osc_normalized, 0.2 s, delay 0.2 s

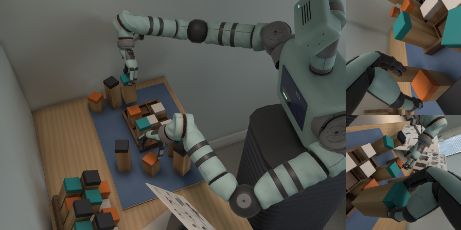R 622 -275 236, 29 7 -96, -24 97 0, 39, tips 13 12 105, 18 63 105, 4 64 105. L 580 -8 128, 25 22 -94, -67 74 0, 58, tips 12 -4 104, 18 -75 105, 4 -75 106. Base. Camera 641 716 1144, -12 -65 -75, -98 18 1

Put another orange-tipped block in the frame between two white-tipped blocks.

[0.000, 0.000, 0.000, 0.000, 0.000, 0.000, 0.40, 0.000, 0.000, 0.000, 0.000, 0.000, 0.000, 0.000, 0.000, 0.000, 0.000, 0.000, 0.000, 0.000, 0.000, 0.000, -0.45, 0.000, 0.000, 0.000, 0.000, 0.000, 0.000, 0.000, 0.000, 0.000, 0.000, 0.000, 0.000]
